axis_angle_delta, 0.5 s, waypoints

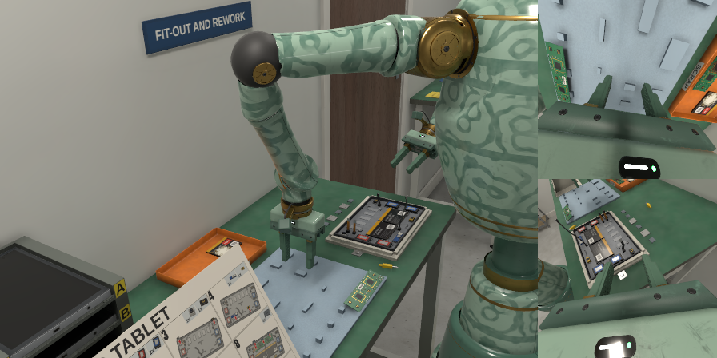R 454 28 105, -27 82 -51, 95 32 0, 50. L 136 468 78, 1 1 -100, 76 65 1, 52. Base. Camera -778 769 717, 88 -23 -41, -28 -96 -5

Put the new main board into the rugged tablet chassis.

right position: 0.0 0.0 0.0
left position: -8.0 -12.7 -1.7; rotation: -0.80 -0.20 0.56 0.7
base: 0.0 0.0 0.0
